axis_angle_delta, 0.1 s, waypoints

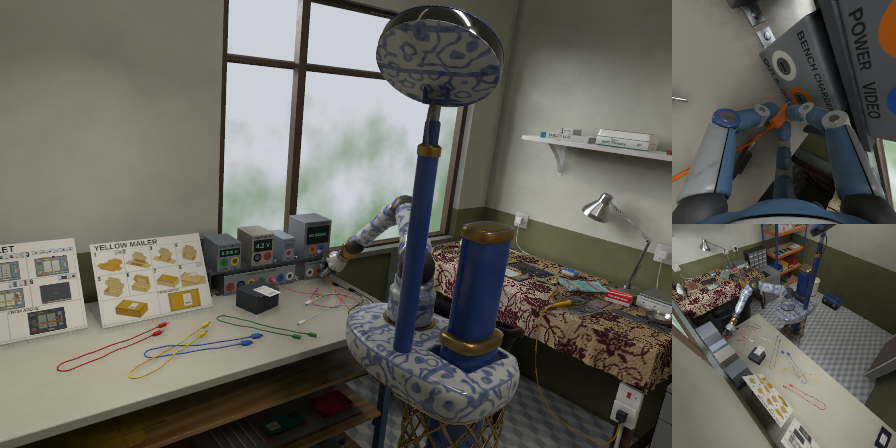R 739 -190 43, 70 5 -71, 39 -86 32, 12, tips 0 -16 146, 9 6 143, -14 8 146. Base. Camera -873 1087 818, 75 -61 -26, -61 -79 9

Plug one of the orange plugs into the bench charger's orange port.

position: 0.5 -0.1 0.0; rotation: 0.34 0.77 -0.54 1.9; gripper: 0.0; thumb: 0.0 0.5 -0.2; index: 0.0 0.0 0.0; middle: 0.5 -0.6 -0.3
base: 0.0 0.0 0.0
